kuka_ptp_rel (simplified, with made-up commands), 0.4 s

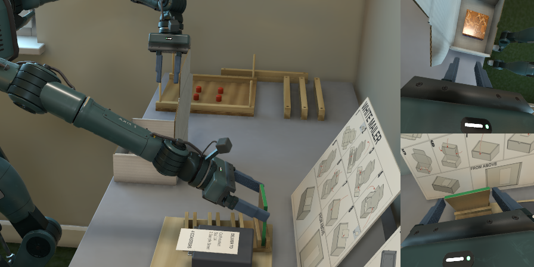R joints 84 26 -129 35 34 3 -92, 787 -332 899, 88 10 -46, 11 -99 -1, 110. L joints 96 45 -98 87 -67 71 -52, 517 167 982, 0 -41 -91, -100 0 0, 36. Torso joints 393. Base. Camera 779 -1554 1575, -9 91 -40, 99 11 2

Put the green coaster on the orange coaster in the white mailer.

R: PTP_REL {A1 0.02, A2 -0.41, A3 -0.80, A4 -0.67, A5 0.19, A6 0.49, A7 0.61}
R: GRIP(106.5)
